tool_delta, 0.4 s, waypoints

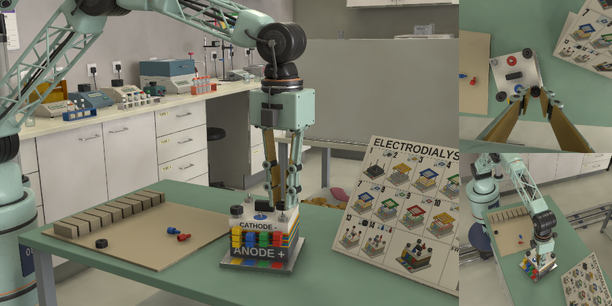R 108 382 1156, 0 100 0, 80 0 -60, 26. Base. Camera 1397, -1 23 97, 100 3 0

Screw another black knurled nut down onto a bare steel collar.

R501501513500500500497 B500500500
